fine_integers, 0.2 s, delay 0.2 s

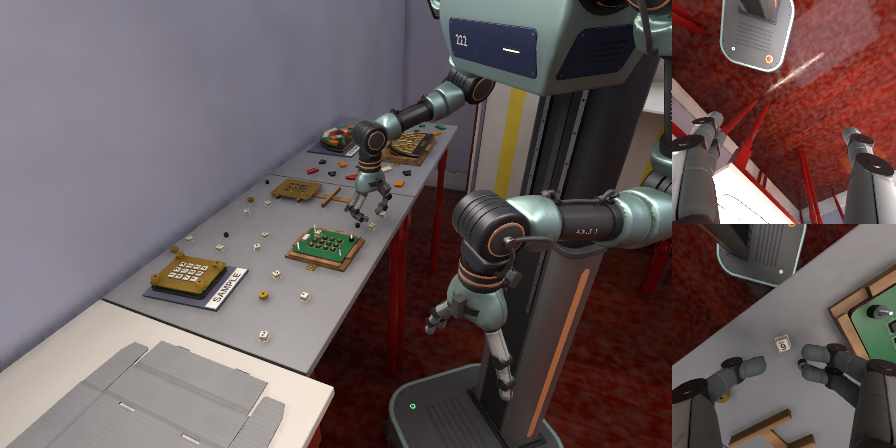R 213 -310 38, 0 0 -100, 95 30 0, 34, tips 0 -26 129, 12 25 130, -12 25 131. L 262 250 115, 0 0 -100, -21 98 0, 126, tips 0 75 145, 12 -74 147, -12 -74 147. Base. Camera 546 602 621, -21 -82 -53, -96 28 -6
21318,-31030,3807,-18606,-25274,-32,3381,0,-2608,12950,1152,2477,13044,-1151,2489,13063,26225,24990,11540,-3348,31235,36,12610,0,7514,14544,1151,-7409,14653,-1152,-7409,14653,0,0,0

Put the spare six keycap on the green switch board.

21347,-31073,3060,-18570,-25305,-23,2312,0,-2008,12950,1151,1977,13044,-1152,1989,13063,26201,24969,11547,-3350,31244,36,12610,0,7515,14544,1151,-7410,14652,-1152,-7410,14652,2,17,0
